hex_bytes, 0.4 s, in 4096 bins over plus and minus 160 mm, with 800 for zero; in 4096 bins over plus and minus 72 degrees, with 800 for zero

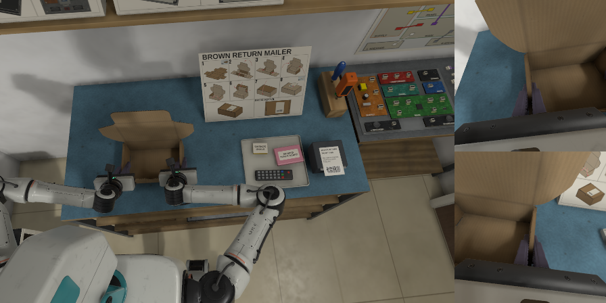R -170 1110 379, -4 74 67, 100 0 7, 9. L -389 1103 357, -5 73 68, 100 1 7, 9. Base. Camera 1141, 1 94 35, 100 -1 0

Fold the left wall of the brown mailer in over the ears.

800800800800800800F238168017E37F47FE7F3FFF800800800
